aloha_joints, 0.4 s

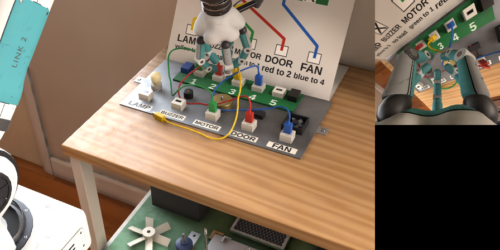R joints 8 34 90 3 45 167, 693 -82 915, 20 0 -98, -98 -6 -20, 33, tips 0 -26 146, 22 -7 146, 14 20 146, -14 19 145, -22 -7 146. Torso joints 613. Base. Camera -264 -532 1583, 68 39 -62, 47 -88 -4
[0.143, 0.586, 1.566, 0.047, 0.789, 2.913, 0.21, 0.000, -0.026, 0.146, 0.022, -0.007, 0.146, 0.014, 0.020, 0.146, -0.014, 0.019, 0.145, -0.022, -0.007, 0.146, 0.613, 0.000, 0.000, 0.000]

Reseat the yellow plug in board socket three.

[0.143, 0.687, 1.404, 0.035, 0.847, 2.962, 0.23, 0.000, -0.026, 0.146, 0.025, -0.009, 0.147, 0.015, 0.021, 0.147, -0.015, 0.021, 0.146, -0.025, -0.008, 0.147, 0.613, 0.000, 0.000, 0.000]
